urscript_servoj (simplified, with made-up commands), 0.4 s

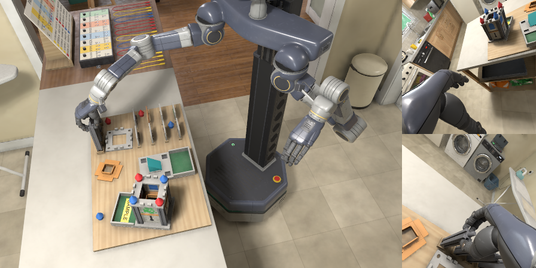R joints 27 84 -73 54 45 -79 55, 704 -264 180, 0 0 -100, 87 -50 0, 17, tips 15 30 124, 24 62 125, 6 61 125, -10 42 57, -22 42 51. L joints -77 -66 147 121 90 -113 5, 275 411 279, 0 0 -100, -100 0 0, 96, tips 15 12 123, 21 -106 124, 4 -106 125, -13 -107 122, -28 -104 102. Torso joints 545. Base. Camera 970 745 1219, -41 -49 -77, -74 67 -3
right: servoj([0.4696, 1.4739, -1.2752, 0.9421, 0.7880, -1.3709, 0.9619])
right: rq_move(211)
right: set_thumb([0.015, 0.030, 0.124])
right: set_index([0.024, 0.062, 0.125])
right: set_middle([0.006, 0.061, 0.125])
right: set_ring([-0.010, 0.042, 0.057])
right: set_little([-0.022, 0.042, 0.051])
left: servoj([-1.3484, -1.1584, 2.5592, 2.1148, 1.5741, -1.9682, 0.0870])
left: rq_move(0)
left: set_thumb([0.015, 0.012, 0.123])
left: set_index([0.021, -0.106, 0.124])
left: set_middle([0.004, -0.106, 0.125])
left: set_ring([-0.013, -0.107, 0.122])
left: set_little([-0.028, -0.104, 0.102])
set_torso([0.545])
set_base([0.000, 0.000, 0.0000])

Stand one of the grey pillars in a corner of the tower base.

right: servoj([0.4016, 1.5317, -1.2722, 1.0703, 0.7751, -1.5349, 1.0885])
right: rq_move(251)
right: set_thumb([0.015, 0.043, 0.121])
right: set_index([0.023, 0.057, 0.123])
right: set_middle([0.005, 0.055, 0.122])
right: set_ring([-0.010, 0.042, 0.056])
right: set_little([-0.021, 0.041, 0.052])
left: servoj([-1.3507, -1.1667, 2.5636, 2.1106, 1.5798, -1.9697, 0.0913])
set_torso([0.542])
